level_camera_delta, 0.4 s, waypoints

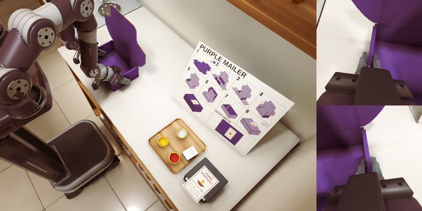R -166 885 648, 53 79 31, 62 -11 -78, 19. L -308 884 836, 42 79 44, 62 10 -78, 17. Base. Camera 917, -1 87 49, 100 1 0

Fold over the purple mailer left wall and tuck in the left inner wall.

R502504500500500500499 L500512501503500500497 B500500500
